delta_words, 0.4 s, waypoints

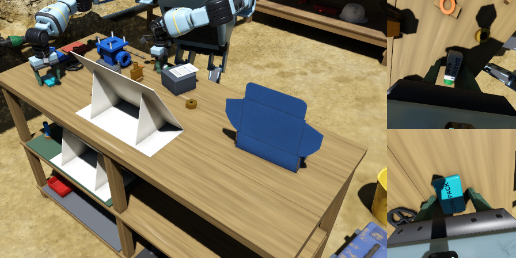R -653 909 1473, 0 100 1, -74 1 -68, 78. L -144 907 1583, 1 100 0, 43 -1 90, 50. Base. Camera 924, 0 63 78, 100 -1 0

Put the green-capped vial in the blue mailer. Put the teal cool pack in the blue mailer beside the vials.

R left 1 up 1 tipaway 0 close 26 L right 0 tipaway 0 close 26 B500500500
